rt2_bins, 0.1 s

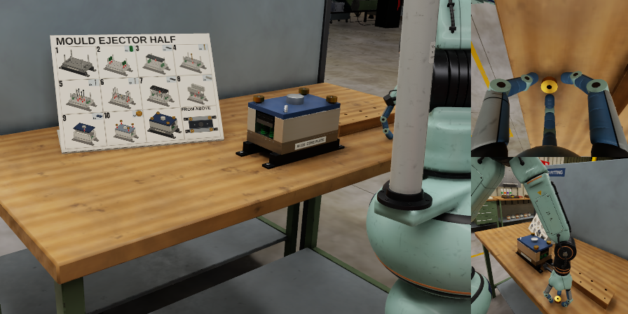R 289 -312 918, -1 -1 -100, 88 -48 0, 43, tips 0 -29 147, 26 15 147, -25 15 147. Base. Camera -540 974 1380, 72 -60 -35, -63 -78 4

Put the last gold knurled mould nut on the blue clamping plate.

0 129 128 128 128 128 128 178 128 128 128 128 128 128 128 128 128 128 128 128
